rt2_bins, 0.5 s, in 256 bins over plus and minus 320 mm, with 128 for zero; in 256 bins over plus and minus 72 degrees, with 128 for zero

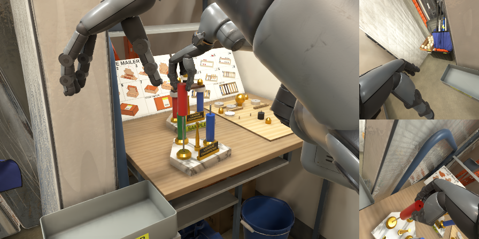R 534 79 281, 2 1 -100, 98 19 3, 22, tips 16 25 124, 25 64 125, 6 64 125, -14 43 56. L 291 441 408, 0 -1 -100, -64 -77 1, 96, tips 17 13 122, 29 -106 123, 6 -107 125, -18 -107 121. Base. Camera -77 650 509, 68 -62 -38, -68 -73 -3

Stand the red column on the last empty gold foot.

0 128 128 118 128 128 128 234 128 128 128 128 128 128 128 128 128 128 128 128 128 128 128 128 128 128 0 128 128 128 128 128 128 128 128 128 128 128 128 128 128 128
